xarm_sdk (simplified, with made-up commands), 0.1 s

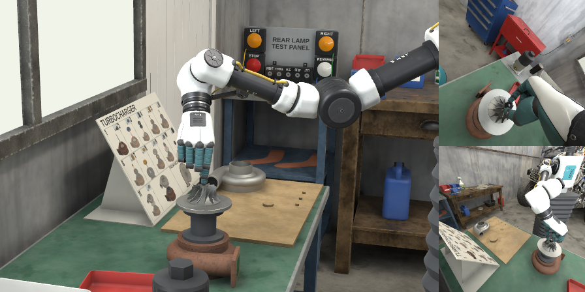R 594 -297 207, 0 0 -100, 35 94 0, 5, tips 15 32 124, 16 60 125, 7 44 73, -10 40 65, -21 39 59. Base. Camera 1161 1075 655, -39 -89 -25, -92 40 2
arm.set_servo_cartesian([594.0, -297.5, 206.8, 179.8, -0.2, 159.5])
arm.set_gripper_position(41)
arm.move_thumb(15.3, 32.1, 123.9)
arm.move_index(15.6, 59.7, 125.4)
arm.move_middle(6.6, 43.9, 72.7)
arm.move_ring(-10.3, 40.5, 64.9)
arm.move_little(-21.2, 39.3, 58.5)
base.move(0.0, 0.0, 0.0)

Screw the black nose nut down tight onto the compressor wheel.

arm.set_servo_cartesian([593.8, -297.5, 206.7, 180.0, 0.1, 146.3])
arm.set_gripper_position(0)
arm.move_thumb(16.1, 45.9, 119.3)
arm.move_index(18.5, 41.8, 118.9)
arm.move_middle(6.6, 43.9, 69.7)
arm.move_ring(-10.3, 40.5, 62.1)
arm.move_little(-20.5, 38.9, 56.4)
base.move(0.0, -0.1, 0.0)
